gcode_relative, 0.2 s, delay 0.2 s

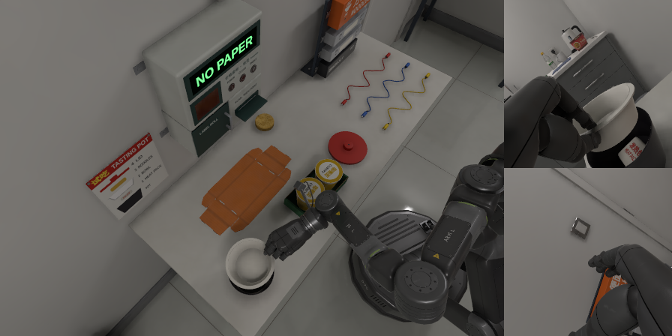R 506 -93 625, 69 72 2, 71 -68 -18, 96, tips 15 -12 123, 21 106 124, 4 106 125, -13 107 122, -28 104 102. L 163 721 158, -6 50 -87, 11 -86 -50, 0, tips 15 -37 124, 16 -52 126, 6 -45 63, -10 -43 55, -22 -42 51. Base. Camera -75 881 1124, 46 -21 -87, -42 -91 0

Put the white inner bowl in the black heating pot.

T1 G91 G1 X0.4 Y0.0 Z-0.2
